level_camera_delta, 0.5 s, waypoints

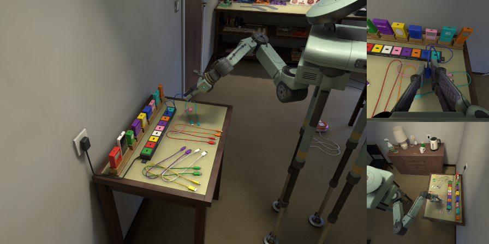R 25 721 1231, -67 72 14, 16 -5 99, 12. Base. Camera 872, 0 58 81, 100 0 0

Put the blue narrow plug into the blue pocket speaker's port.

R387461459511504557488 B500500500
